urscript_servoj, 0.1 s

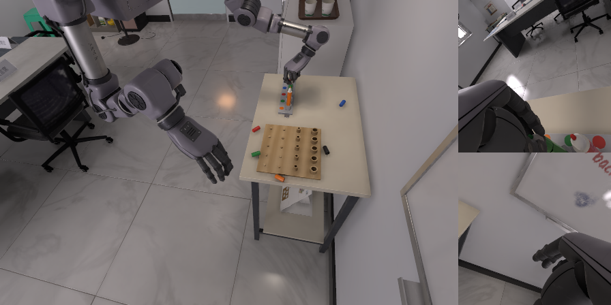R joints -11 3 136 2 -88 2, 380 -280 357, 0 -1 -100, 100 0 0, 96, tips 15 -12 123, 26 105 124, 5 106 125, -16 106 122, -40 102 103. L joints 20 24 54 45 -106 -144, 361 426 136, 1 -1 -100, 65 76 0, 5, tips 15 -37 124, 21 -56 125, 5 -57 124, -12 -42 56, -28 -39 51. Torso joints 668. Base. Camera 658 -564 849, -38 51 -77, 87 49 -10
servoj([-0.1937, 0.0609, 2.3789, 0.0355, -1.5392, 0.0422]) # right
rq_move(0) # right
set_thumb([0.015, -0.012, 0.123]) # right
set_index([0.026, 0.105, 0.124]) # right
set_middle([0.005, 0.106, 0.125]) # right
set_ring([-0.016, 0.106, 0.122]) # right
set_little([-0.040, 0.102, 0.103]) # right
servoj([0.3419, 0.4103, 0.9457, 0.7788, -1.8561, -2.5115]) # left
rq_move(243) # left
set_thumb([0.015, -0.037, 0.124]) # left
set_index([0.021, -0.056, 0.125]) # left
set_middle([0.005, -0.057, 0.124]) # left
set_ring([-0.012, -0.042, 0.056]) # left
set_little([-0.028, -0.039, 0.051]) # left
set_torso([0.668])
set_base([0.000, 0.000, 0.0000])

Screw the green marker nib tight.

servoj([-0.1946, 0.0602, 2.3796, 0.0372, -1.5397, 0.0429]) # right
servoj([0.3838, 0.3516, 0.8967, 0.5855, -1.9142, -2.7314]) # left
rq_move(255) # left
set_thumb([0.016, -0.050, 0.120]) # left
set_index([0.020, -0.049, 0.122]) # left
set_middle([0.005, -0.052, 0.122]) # left
set_little([-0.027, -0.039, 0.051]) # left
